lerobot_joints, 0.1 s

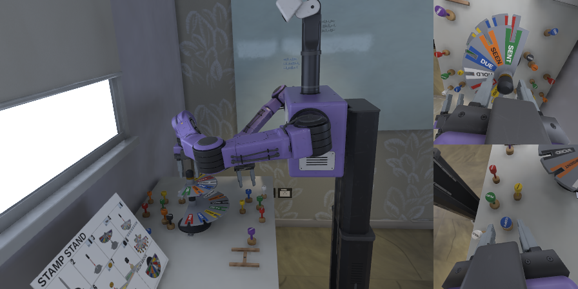R joints 79 84 61 123 -50 -55 -77, 297 -217 79, -18 64 -75, 96 27 0, 49. L joints 83 17 97 86 -59 -115 -162, 505 1 226, 0 0 -100, 100 2 0, 53. Torso joints 833. Base. Camera 184 1149 730, 17 -94 -31, -99 -15 -7
{"right_j1.pos": 79.0, "right_j2.pos": 83.8, "right_j3.pos": 61.2, "right_j4.pos": 122.7, "right_j5.pos": -49.9, "right_j6.pos": -54.8, "right_j7.pos": -77.0, "right_grip.pos": 53, "left_j1.pos": 82.6, "left_j2.pos": 16.8, "left_j3.pos": 96.7, "left_j4.pos": 85.7, "left_j5.pos": -59.1, "left_j6.pos": -115.1, "left_j7.pos": -162.5, "left_grip.pos": 56, "t1.pos": 833.1, "forward.pos": 0.0, "left.pos": 0.0, "turn_left.pos": 0.0}

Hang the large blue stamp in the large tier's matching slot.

{"right_j1.pos": 77.0, "right_j2.pos": 79.8, "right_j3.pos": 59.6, "right_j4.pos": 121.8, "right_j5.pos": -52.9, "right_j6.pos": -49.0, "right_j7.pos": -77.5, "right_grip.pos": 53, "left_j1.pos": 82.6, "left_j2.pos": 16.9, "left_j3.pos": 96.7, "left_j4.pos": 86.0, "left_j5.pos": -59.3, "left_j6.pos": -115.0, "left_j7.pos": -162.5, "left_grip.pos": 56, "t1.pos": 833.2, "forward.pos": 0.0, "left.pos": 0.0, "turn_left.pos": 0.0}
